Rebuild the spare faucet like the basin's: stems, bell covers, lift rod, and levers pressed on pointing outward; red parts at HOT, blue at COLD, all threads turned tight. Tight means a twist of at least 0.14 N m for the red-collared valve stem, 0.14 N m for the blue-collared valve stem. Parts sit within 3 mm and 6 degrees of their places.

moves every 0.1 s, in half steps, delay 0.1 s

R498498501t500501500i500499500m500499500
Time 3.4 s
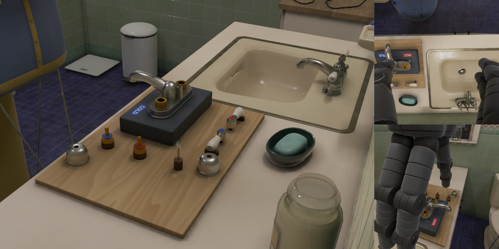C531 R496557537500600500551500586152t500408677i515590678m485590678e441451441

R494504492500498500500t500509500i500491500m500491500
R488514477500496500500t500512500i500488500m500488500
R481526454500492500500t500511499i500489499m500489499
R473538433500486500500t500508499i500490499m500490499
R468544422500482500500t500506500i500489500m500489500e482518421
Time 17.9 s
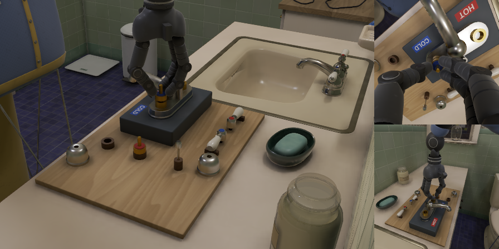C531 R488604467500600501590499543011t500481677i515513677m485517678e429487379

R497516502t500499500i500528508m500501500
R497506502i500528508e503490508
R500496503496492501500i500529508e498474514
R501496504497460500500i500528506
R501496504498426501500i500499499e496482508
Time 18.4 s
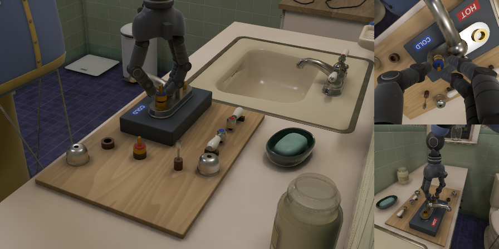C531 R488603466500600500587500548022t500480677i515531683m485518678e429484381

R498496507500410500500i500495498
R498498507499406498500i500493497e499486508
R501498504500408500500i500490496
R503498500500408500500i500491497e496484508
R502500499500408500500
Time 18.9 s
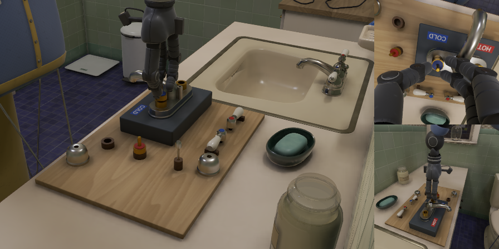C531 R488603467500600500521500598018t500480677i515523679m485518678e428480383

R502498503499406498500
R501498504499404498500e498486511
R501498504500404500500
R501498504500404500500e497482512
R502498503499406498500
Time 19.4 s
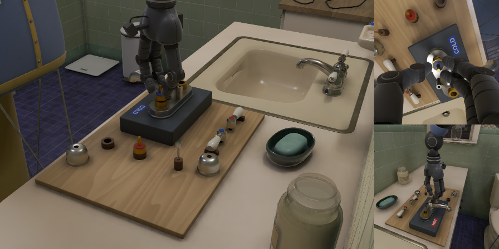C531 R489603467500600501435500576016t500480677i515519678m485518678e427475386

R502498506499404498500e497484512
R499498506500406500500
R499498506500404500500e497484512
R501500504500404500500
R499498506500404500500e498482514
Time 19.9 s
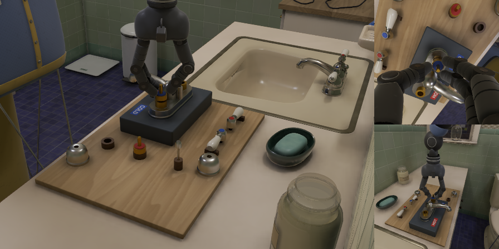C531 R489603467500600500400500494016t500480677i515519678m485518678e426469390

R498498504500404500500
R496498505500406500500e495482514
R496498505502404499500
R498498504500404497500e495482514
R498498504499406498500
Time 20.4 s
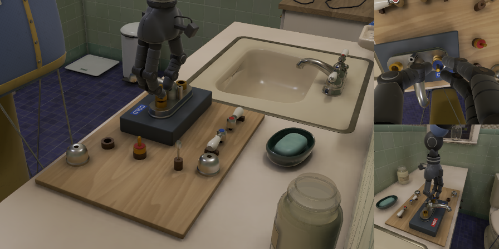C531 R489603468500600501444500417016t500480677i515519678m485518678e425464395

R498498504500404500500
R497498502500404500500e493484515
R497498502500404500500
R497498502500406500500e495482516
R498498501500434500500
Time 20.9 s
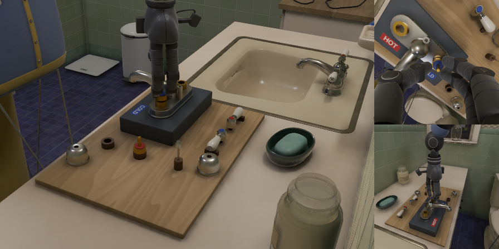C531 R488603468499600500533500405016t500480677i515519678m485518678e424458400

R498498501500472500500
hold
R500498503
Rt500502500i500498500m500499500
R499506506t500503499i500497499m500497499
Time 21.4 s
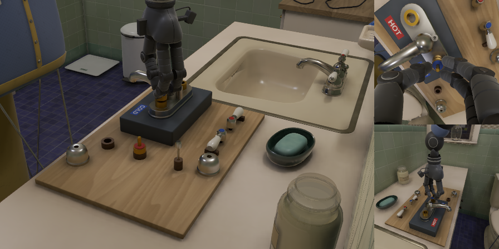C531 R488603468499600500552500414016t500480677i515519678m485518678e423456402

R499516506499502498500t500501500i500498500m500499500
R501516502500530500500
R502508503500568500500e510522483
R502508503500590500500e510526480
R502508503500598500500e511528477
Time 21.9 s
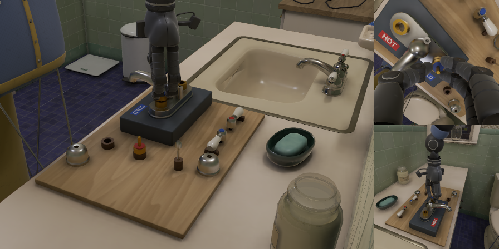C531 R488605468500600500520500402012t500482677i515516678m485516678e425459400

R501506502500598500500e510530476
R501506502501598502500t500501500i500501501
R501506502501596502500e508530477
R501508502500596500500
R500508503500598500500i500501501e507528480
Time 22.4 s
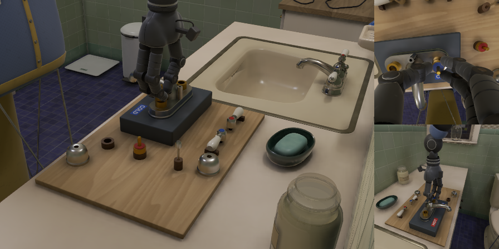C531 R489605468499600500434500425013t500481677i515516678m485517678e426465395

R498506501500598500500m500499501e505526479
R500506500500598500500t500501500
R500508500500596500500e506530478
R498508501500598500500e506526481
R498508501500598500500i500502500e507528482
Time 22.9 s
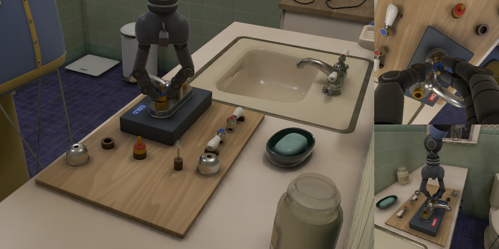C531 R489605467500600501400500508013t500482677i515516678m485517678e427470390

R498508501500596500500t500502499e506528481
R498506501500596500500m500498500e506530481
R498506501498598501500
R498506501498596501500i500501501e507526485
R497506502499596498500
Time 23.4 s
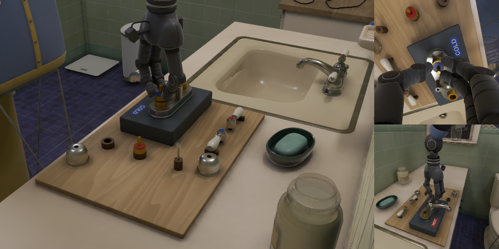C531 R489605467500600501446499584013t500482676i515517678m485517678e428476386

R496506501499594498500e505524486
R497506502500592500500m500497500
R497506502498592501500t500502500e509522491
R497506502498594501500
R497506502500594500500i500500501e506524488
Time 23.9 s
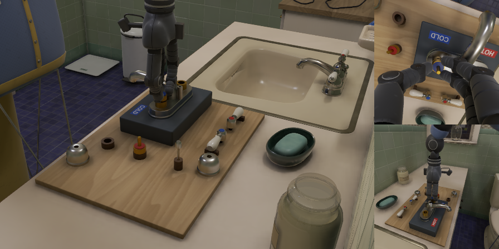C531 R488605467500600500532500595014t500481677i515517678m485517679e429481383

R497506502500592500500m500497499
R497506502501592502500t500503499e506522491
R498506504501578502500
R498506501498542501500i500499500
R498506501
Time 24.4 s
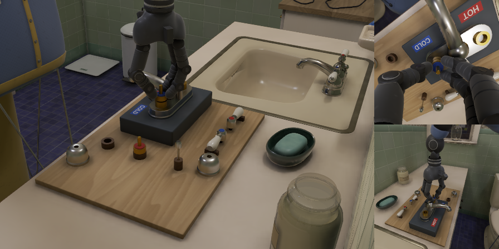C531 R488605467500600500589500545014t500481677i515517679m485517678e430485381

Rt500504499
Rm500496499
R498502501t500502499i500501500m500498499
R498492501
R498484501500486500500
R500486500500450500500m500499499
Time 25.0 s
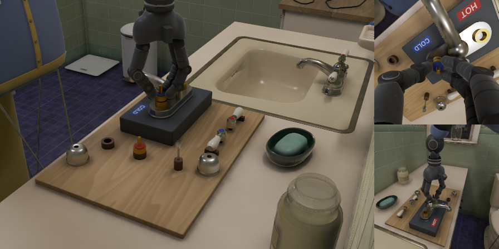C531 R488605467500600500590500544014t500482676i515518679m485517678e430485381

R500492500500422500500t500499500m500502500e491484504
R501496502500412500500t500498501e492482506
R501498502499408498500m500502501
R501498502499408498500e496488505
R501500502500410500500
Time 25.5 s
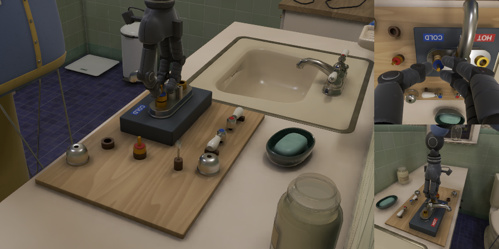C531 R488603467500600500541500591014t500481677i515518679m485518678e428481383

R502498503500408500500e496486508
R502498503500406500500
R502498503500404500500e497484510
R501500504500404500500
R501498504499404498500e497484510
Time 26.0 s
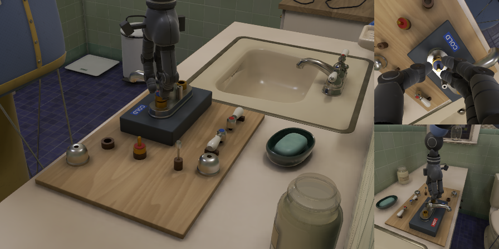C531 R489604467500600500454500589015t500481677i515518679m485518678e427476386

R501498504499404498500
R501498504500404500500e497482512
R501498504500404500500
R499498506500404500500
R499498506500406500500e497484512
